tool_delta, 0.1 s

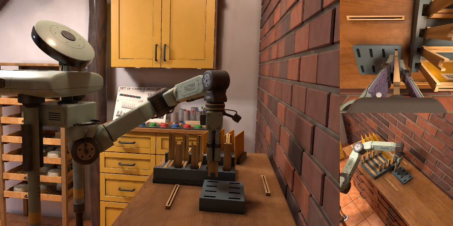R 151 279 1158, 0 100 0, 18 0 98, 8. Base. Camera 411, 0 12 99, 100 -2 0

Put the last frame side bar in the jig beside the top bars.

R511502497500500500492 B500500500
